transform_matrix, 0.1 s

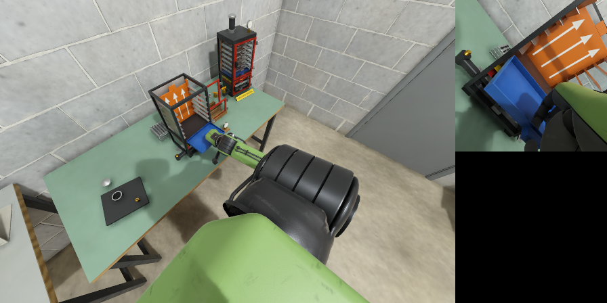R 456 -373 879, 17 -35 -92, 98 -4 19, 5, tips 16 32 107, 19 60 109, 6 44 66, -10 37 59. Base. Head -49 57. Camera 96 -54 1521, 36 -42 -83, -76 -65 0
matrix: 0.100 0.981 0.167 0.456 0.936 -0.036 -0.351 -0.373 -0.338 0.191 -0.921 0.879; gripper: 0.005; thumb: 0.016 0.032 0.107; index: 0.019 0.060 0.109; middle: 0.006 0.044 0.066; ring: -0.010 0.037 0.059
base: 0.000 0.000 0.000
head: -0.859 0.986

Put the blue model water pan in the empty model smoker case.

matrix: 0.105 0.980 0.169 0.460 0.937 -0.040 -0.348 -0.374 -0.334 0.195 -0.922 0.880; gripper: 0.000; thumb: 0.019 0.047 0.098; index: 0.021 0.043 0.098
